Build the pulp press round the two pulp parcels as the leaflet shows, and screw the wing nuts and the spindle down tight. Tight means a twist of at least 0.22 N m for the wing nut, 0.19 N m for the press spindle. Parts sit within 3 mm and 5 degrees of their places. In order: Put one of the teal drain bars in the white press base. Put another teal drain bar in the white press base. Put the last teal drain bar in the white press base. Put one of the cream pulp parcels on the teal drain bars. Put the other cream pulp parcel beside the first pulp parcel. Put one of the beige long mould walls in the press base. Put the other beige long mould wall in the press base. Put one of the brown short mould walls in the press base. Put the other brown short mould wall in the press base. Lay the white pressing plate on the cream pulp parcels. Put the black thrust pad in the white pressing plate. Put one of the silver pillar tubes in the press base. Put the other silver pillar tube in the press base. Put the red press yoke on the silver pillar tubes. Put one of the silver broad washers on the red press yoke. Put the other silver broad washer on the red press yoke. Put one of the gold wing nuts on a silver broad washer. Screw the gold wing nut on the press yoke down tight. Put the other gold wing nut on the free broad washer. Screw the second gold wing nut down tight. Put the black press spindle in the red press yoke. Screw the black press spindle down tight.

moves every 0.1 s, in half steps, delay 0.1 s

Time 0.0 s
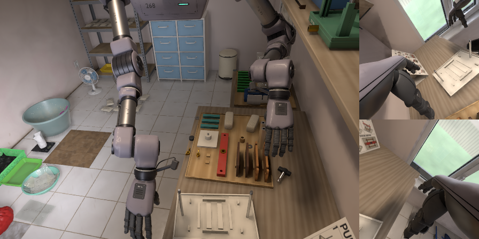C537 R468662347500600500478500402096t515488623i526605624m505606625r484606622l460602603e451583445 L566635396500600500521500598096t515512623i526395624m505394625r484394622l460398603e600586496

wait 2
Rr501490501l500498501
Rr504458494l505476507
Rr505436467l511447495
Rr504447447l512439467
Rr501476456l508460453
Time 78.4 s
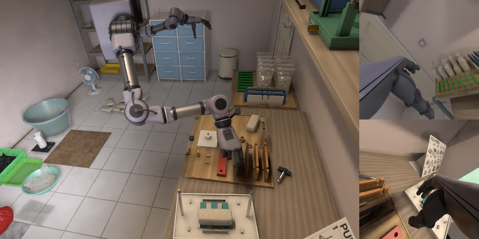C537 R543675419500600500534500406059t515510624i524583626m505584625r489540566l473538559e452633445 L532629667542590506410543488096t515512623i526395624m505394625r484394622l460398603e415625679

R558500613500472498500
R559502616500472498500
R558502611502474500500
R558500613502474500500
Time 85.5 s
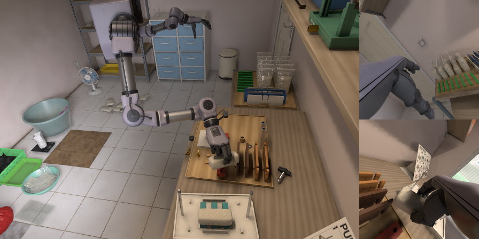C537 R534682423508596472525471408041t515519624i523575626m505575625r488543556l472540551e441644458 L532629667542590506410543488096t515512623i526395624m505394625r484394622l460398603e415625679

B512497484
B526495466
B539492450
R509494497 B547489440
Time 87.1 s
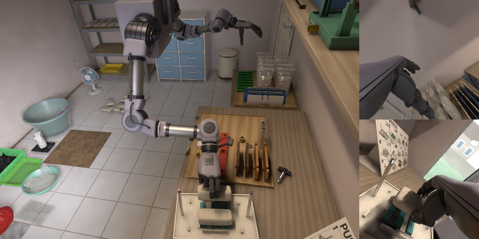C537 R520681383498596471492471405041t515519624i523575626m505575625r488543556l472540551e445644448 L602629614542590491412543520096t515512623i526395624m505394625r484394622l460398603e496625666

hold
hold
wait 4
R500512500
R500528502
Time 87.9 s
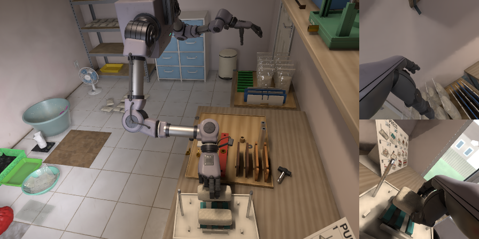C537 R520682383498596471492471405041t514519624i523575626m505575625r488543556l472540551e445644448 L602629614542590491412543520096t515512623i526395624m505394625r484394622l460398603e497625665

R500538502
R500540502498500500500
R498536500
R500528502
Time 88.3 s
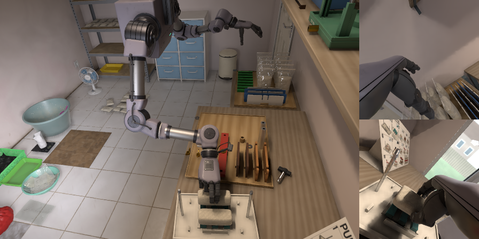C537 R519690384497596471492471405041t515519624i523575626m505575625r488543556l472540551e446646452 L602629614542590491412543520096t515512623i526395624m505394625r484394622l460398603e497625665

R500524500
R500520500
R500520500
R500518500t503521496i499488498m500489497
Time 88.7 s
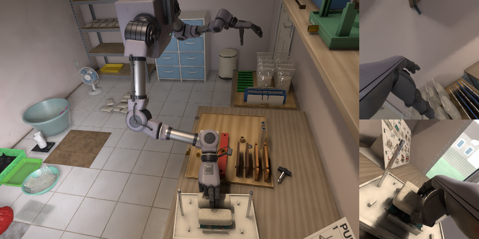C537 R519695384498596470492470405041t514519624i523575626m505575625r488543556l472540551e447648454 L602629614542590491412543520096t515512623i526395624m505394625r484394622l460398603e497625665

R500512500t501507499i500496499m500496499
Rt500499500i500501500m500501500
hold
Ri500501500m500501500
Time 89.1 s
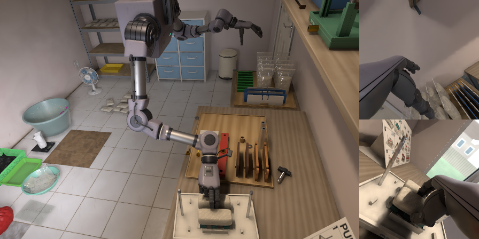C537 R519697384498596470492470405044t514517624i523576626m505576625r488543556l472540551e448648455 L602629614542590491412543520096t515512623i526395624m505394625r484394622l460398603e497625665

Rt500499500i500501500
Rt500497500i500503500m500502500
Rt500496500i500503500m500503500
R500498502m500504500
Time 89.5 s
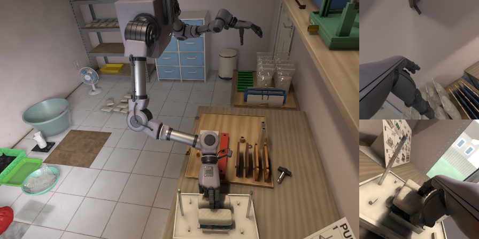C537 R519697384498596471492470405048t514516624i523579626m505579626r488543556l472540551e448648455 L602629614542590491412543520096t515512623i526395624m505394625r484394622l460398603e497625665

R500494502
R500490502t500497500i500502500m500504500r500499502l500499502
R500488502t501499500i500501500m500501500r500499505l500499504
R502486502t501498500i500501500m500501500r500497506l500499505
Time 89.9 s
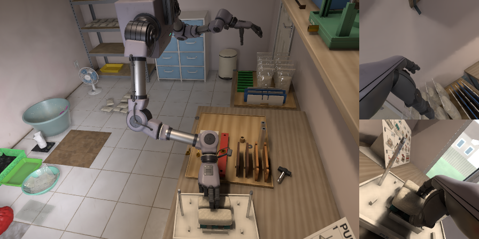C537 R519696384498596470492470405055t514512624i524582626m505583626r488542557l473539552e447648455 L602629614542590491412543520096t515512623i526395624m505394625r484394622l460398603e497625665

R502486502i500501500r500498506l500499505
R502486502r500499505l500499504
Rr500500504
R500496500
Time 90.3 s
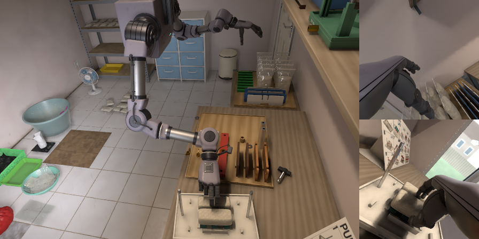C537 R519693385498595470492470405056t515511624i524582626m505583626r489540564l473538558e447648454 L602629614542590491412543520096t515512623i526395624m505394625r484394622l460398603e497625665

Rl500500501
hold
hold
R514496511502490500500t500504500i500497500m500496500
R532490524504478503500t500507500i499494500m500493500
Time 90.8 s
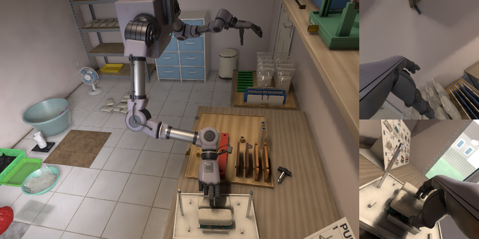C537 R519692385498596470492470405057t515511624i524582626m505583626r489540566l473538560e447648454 L602629614542590491412543520096t515512623i526395624m505394625r484394622l460398603e497625665

R554482542508464503500t500510500i499490500m500490500
R570476552510454504500t500511500i499489500m500489500
R581474558511446504500t500510500i499489500m500489500
R587472561511442504500t500508500i499494500m500494500
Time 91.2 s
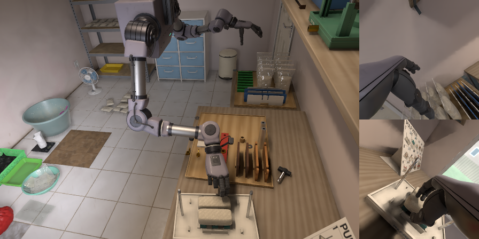C537 R530689393502597475515475404038t515520624i523573626m505573626r489540566l473538560e448649457 L602629614542590491412543520096t515512623i526395624m505394625r484394622l460398603e497625665

R589472564513440504500t500502500i500496499m500496499
R589472564513440504500
R591474564511440506500t500505499i500495499m500495499r500500499l500500499
R592478566511438506500t500501500i500500501m500499500r500500501l500499500
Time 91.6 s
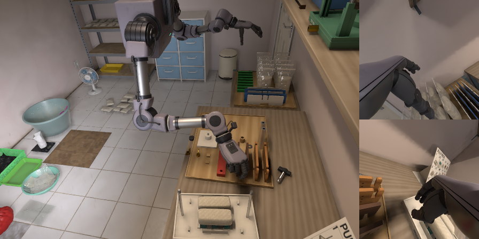C537 R548683407506599485555484418025t515526624i522566625m505566625r489540566l473538560e454651460 L602629614542590491412543520096t515512623i526395624m505394625r484394622l460398603e497625665

R592482566511438508500t500503499i500499500m500499500r500501500l500500499
R591486564511440508500t500499501i500502501m500502501r500500501l500500501
R585490559509444508500i500501500
R574494553507450507500
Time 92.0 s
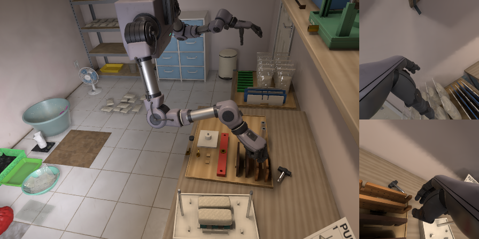C537 R568680421505600495586493450020t515529624i522565625m505565625r489540566l473537559e470652464 L602629614542590491412543520096t515512623i526395624m505394625r484394622l460398603e497625665

R556498542505462507500
R540498529505474505500
R520500514504488503500
R507500505
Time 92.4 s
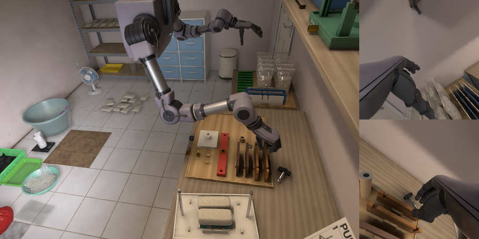C537 R580679431500600500597499476022t515528625i522566625m505565626r489540566l473537560e483649466 L602629614542590491412543520096t515512623i526395624m505394625r484394622l460398603e497625665

R502502502500498500500
hold
hold
hold
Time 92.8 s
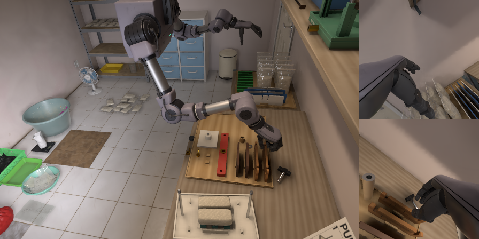C537 R581679432500600500598500479022t515528625i522566625m505565626r489540566l473537560e484649466 L602629614542590491412543520096t515512623i526395624m505394625r484394622l460398603e497625665

hold
R502514502
R505530507
R506546511
R506552511
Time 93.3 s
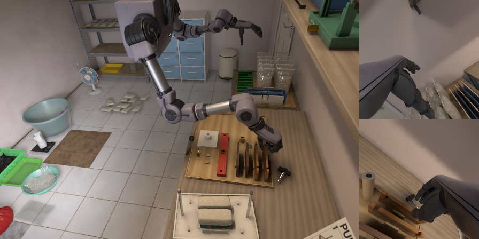C537 R581682432500600500598500479022t515528625i522566625m505565626r489540566l473537560e485649467 L602629614542590491412543520096t515512623i526395624m505394625r484394622l460398603e497625665

R505548507
R503540505
R502532502
R500526502
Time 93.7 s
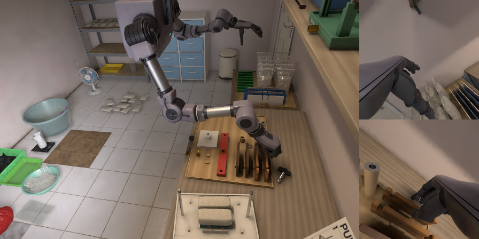C537 R583692434500600500598500479022t515528625i522566625m505566626r489540566l473537560e485650470 L602629614542590491412543520096t515512623i526395624m505394625r484394622l460398603e497625665

R500514500
hold
hold
Rt500503500i500498500m500498500
Rt500507500i499495500m500494500
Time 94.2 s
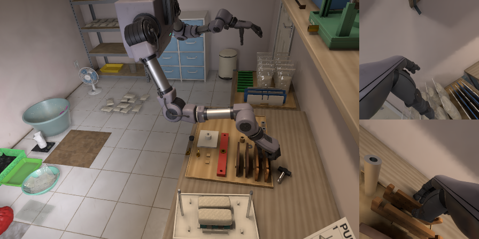C537 R583695434500600500598500479022t515528625i522566625m505565626r489540566l473537560e485650471 L602629614542590491412543520096t515512623i526395624m505394625r484394622l460398603e497625665

Ri499495500
Rt500506500i499494500m500494500
R500502500m500497500
Rt501509497i500495498m500495498r500500499l500500499
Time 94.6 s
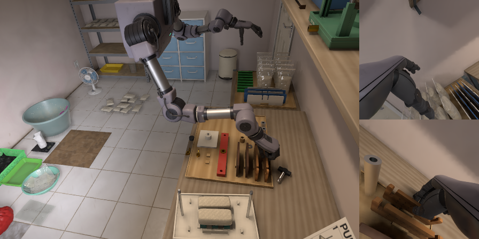C537 R583695434500600500598500479010t515535625i522560626m505560626r489540566l473537560e485650471 L602629614542590491412543520096t515512623i526395624m505394625r484394622l460398603e497625665

Rt502519493i499491497m500491496r500500497l500500497
Rt502521491i499490496m500490495
Rt502521491i499489496m500489495r500500497
Rt502521491i499489496r500500497l500500498
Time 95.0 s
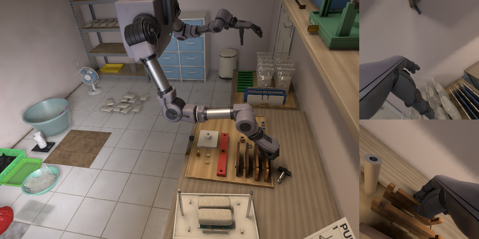C537 R583695434500600500598500479004t515539624i521558625m505557625r489540564l473537557e485650471 L602629614542590491412543520096t515512623i526395624m505394625r484394622l460398603e497625665

Rr500500497l500500498
R500494500t503524490i499487495m500487494r500500497l500500498
R500478500t504529486i499484493m500485492r500500497l500500498
R500458498t504530485l500500498
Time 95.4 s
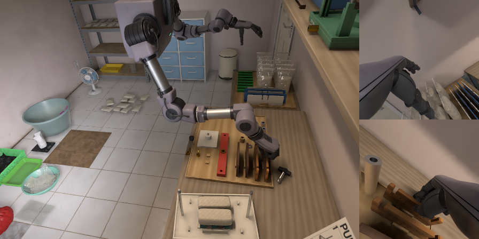C537 R583694434500600500598500479003t515539624i521557625m505557625r489540560l473537555e485650471 L602629614542590491412543520096t515512623i526395624m505394625r484394622l460398603e497625665

R503436494500504500500i499483493m500484492r500501497l500501498
R506420487500506500500l500501498
R510404477502508500500
R513392470502512500500t505530485r500501499l500501498
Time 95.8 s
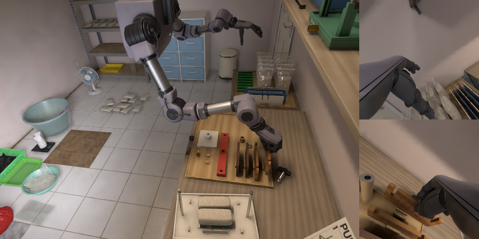C537 R583680432501600500597499476003t515539624i521557625m505557625r488541557l473538553e486649469 L602629614542590491412543520096t515512623i526395624m505394625r484394622l460398603e497625665

R516386468500512502500
R516386468500512502500
R513386462500516500500r500501499l500501499
R508394451500522500500
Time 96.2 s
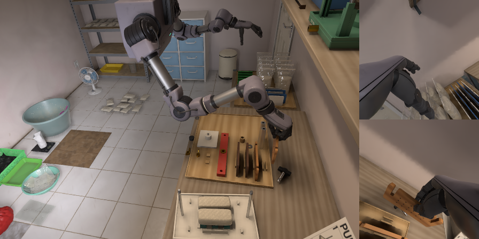C537 R587656426500600500594500467003t515539624i521557625m505556625r488542556l472539551e495643462 L602629614542590491412543520096t515512623i526395624m505394625r484394622l460398603e497625665

R496426426500536502500
R484464402500548502500
R477488386500556500500
R471496385500556500500
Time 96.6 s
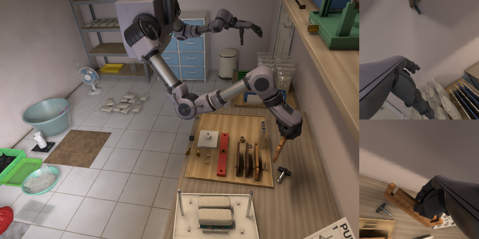C537 R585643408500600501581501441003t515539624i521557625m505556625r488543555l472540550e501635453 L602629614542590491412543520096t515512623i526395624m505394625r484394622l460398603e497625666

R455500395498554500500
R433502405498552500500
R413502424498546500500
R401502437498542502500
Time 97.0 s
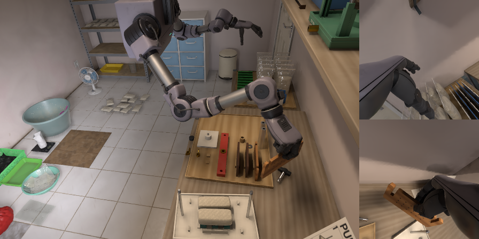C537 R574643387500600501552500415003t515539624i521557625m505556625r488543555l472540550e498630443 L602629614542590491412543520096t515512623i526395624m505394625r484394622l460398603e497625666

R394500441500540502500
R394500443500538500500
R394502445500536500500
R397510448500536500500
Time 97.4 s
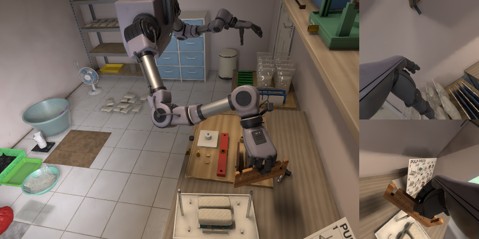C537 R552643374501600500526500403003t515539624i521557625m505556625r488543555l472540550e480629431 L602629614542590491412543520096t515512623i526395624m505394625r484394622l460398603e497625666

R404534455500532502500
R413560465500526502500
R423582477502520500500
R432590482500516500500
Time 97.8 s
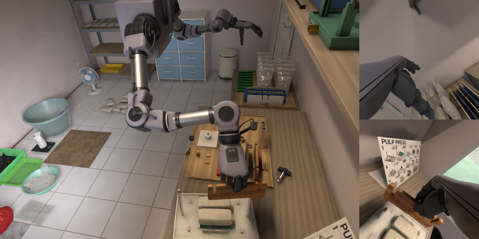C537 R532652365500600500504500400003t515539624i521557625m505556625r488543555l472540550e459622422 L602629614541591491412543520096t515512623i526395624m505394625r484394622l460398603e497625666

R440590484500514500500
R445582487500512500500
R459558489500510500500
R475536494500506500500
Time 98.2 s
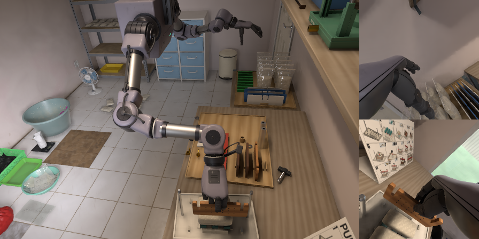C537 R520670361500600500494500400003t515539624i521557625m505556625r488543555l472540550e447621422 L602629614542590491412543520096t515512623i526395624m505394625r484394622l460398603e497625666

R489518496
R494510499500502500500
R496504499
hold
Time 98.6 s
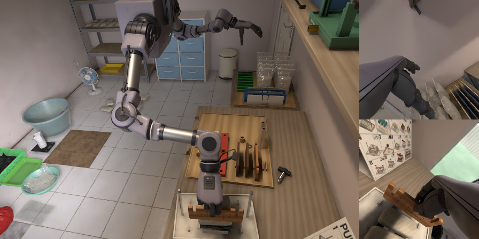C537 R518674361500600500491500400003t515539624i521557625m505556625r488543555l472540550e445622423 L602629614542590491412543520096t515512623i526395624m505394625r484394622l460398603e497625665

hold
R500500500
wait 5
R500506500494494501500
R500514500490490500500
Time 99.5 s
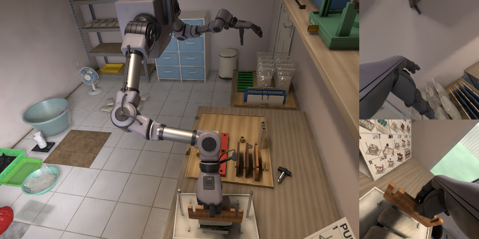C537 R517674361500600500491500400003t515539624i521557625m505556625r488543555l472540550e445622423 L602629614542590491412543520096t515512623i526395624m505394625r484394622l460398603e497625665

R500530502492492499500
R500540500496498499500
R500544502
R502538502
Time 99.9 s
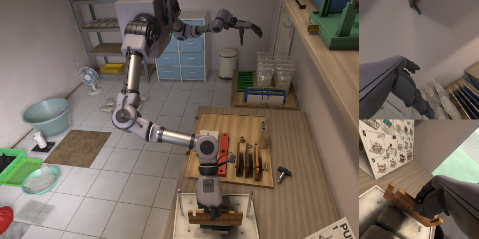C537 R517680361500600495496495400003t515539624i521557625m505556625r488543555l472540550e445627427 L602629614542590491412543520096t515512623i526395624m505394625r484394622l460398603e497625665

R500530502
R500520502
R500514500
R500512498500500502500
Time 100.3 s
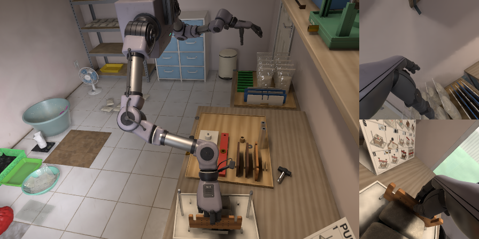C537 R517687361500600495496495400003t515539624i521557625m505556625r488543555l472540550e447631430 L602629614542590491412543520096t515512623i526395624m505394625r484394622l460398603e497625665

R500510498501500506500
R504510499501500508500
R504510499501500506500
R506508499499500504500
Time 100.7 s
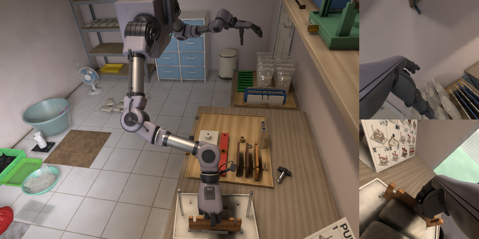C537 R517689361497600496496495400003t515539624i521557625m505556625r488543555l472540550e450633432 L602629614542590491412543520096t515512623i526395624m505394625r484394622l460398603e497625665

hold
R504502499
R500502500500500498500
R498504502499500494500
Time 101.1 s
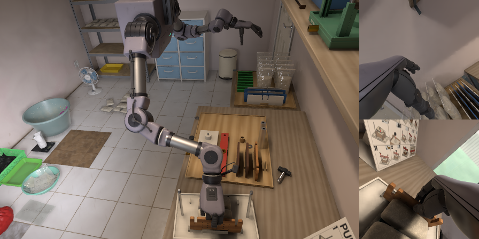C537 R518690361495600495496495400003t515539624i521557625m505556625r488543555l472540550e453635433 L602629614542590491412543520096t515512623i526395624m505394625r484394622l460398603e497625665

R494506501499500492500
R494506501499500492500t503523490i499487494m500488493
Rt501508497i500495498m500496498
Rt500499500i500501500m500501500
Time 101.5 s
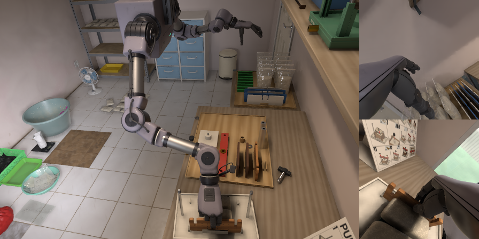C537 R518692361500600495496495400003t515539624i521557625m505556625r488543555l472540550e449634433 L602629614542590491412543520096t515512623i526395624m505394625r484394622l460398603e497625666

hold
Rt500499500i500501500m500501500
hold
Rt500497500i500503500m500503500
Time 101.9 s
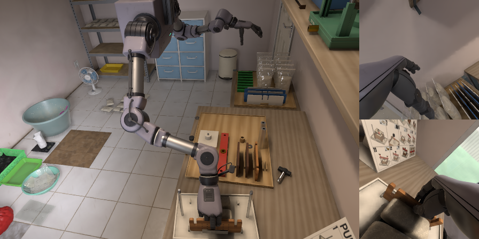C537 R518692361500600495496495400007t515537624i522559625m505559626r488543555l472540550e449634433 L602629614542590491412543520096t515512623i526395624m505394625r484394622l460398603e497625665

Rt500493500i501506500m500506500r500499503l500499503
Rt500491501r500498506l500499504
Rt500491501i500502500m500503500r500497507l500499505
Rt500492501r500499506l500499505
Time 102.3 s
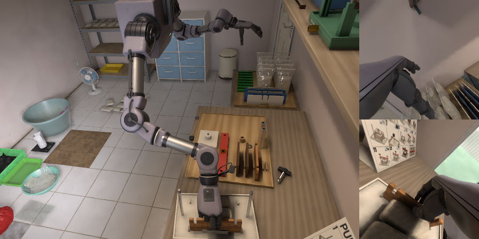C537 R518692361500600495496495400017t515533624i522565625m505564626r488541560l473539553e449634433 L602629614542590491412543520096t515512623i526395624m505394625r484394622l460398603e497625665

Rm500499500r500500505l500499504
Rt499494501l500499504
Rr500500502
hold
hold
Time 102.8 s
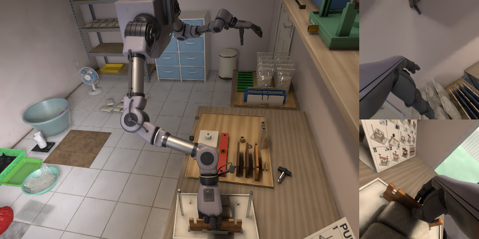C537 R518691361500600495496495400020t515529624i522564625m505563625r489540566l473538559e449634433 L602629614542590491412543520096t515512623i526395624m505394625r484394622l460398603e497625665

R499480504
R503460509500496500500t499495501i500502500m500502500
R520456526500484500500t500499500
R542468552502470502500t500502500
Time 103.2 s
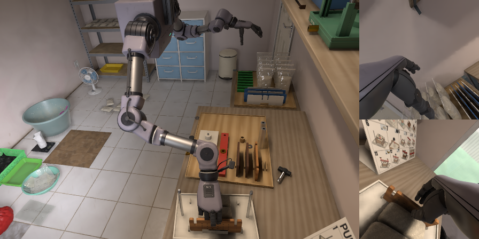C537 R518686362500600495498495400024t514525625i522565625m505564625r489540566l473538560e447631431 L602629614542590491412543520096t515512623i526395624m505394625r484394622l460398603e497625666

R562482579502456502500
R571490593502448500500t500503500
R573494598502446500500
R575494598502446500500
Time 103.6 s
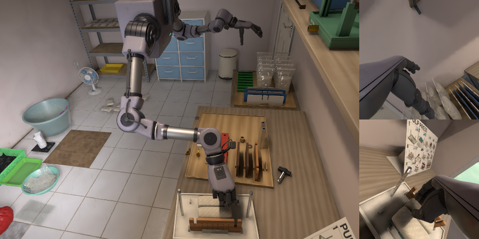C537 R531682379501600496530496405023t515528625i522566625m505565626r489540566l473538560e445634434 L602629614542590491412543520096t515512623i526395624m505394625r484394622l460398603e497625665

R579494599502444500500
R579492599504444501500
R575494598504446503500
R573494596502446502500
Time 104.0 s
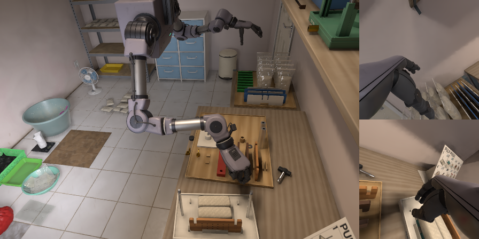C537 R546681400501600497565498424022t515529625i522566625m505565626r489540566l473538560e451643444 L602629614542590491412543520096t515512623i526395624m505394625r484394622l460398603e497625665

R577494598502444500500
R575494596504446501500
R571494593504448501500
R563494582502454500500
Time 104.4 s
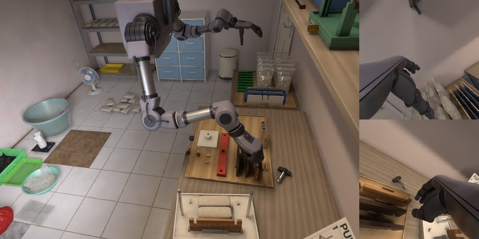C537 R562680421500600499589499455022t515529625i522566625m505565626r489540566l473538560e463650456 L602629614542590491412543520096t515512623i526395624m505394625r484394622l460398603e497625665

R548494563502464500500
R532496540502476500500
R515500519500488500500
R505502509500496500500
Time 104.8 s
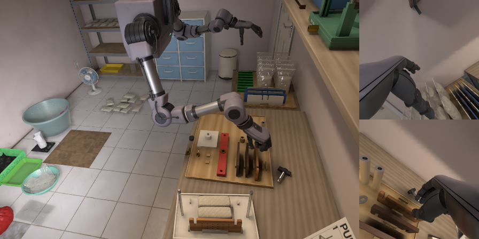C537 R571679433500600500597500478022t515529625i522566625m505565626r489540566l473538560e473651465 L602629614542590491412543520096t515512623i526395624m505394625r484394622l460398603e497625665

hold
hold
hold
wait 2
R503522505
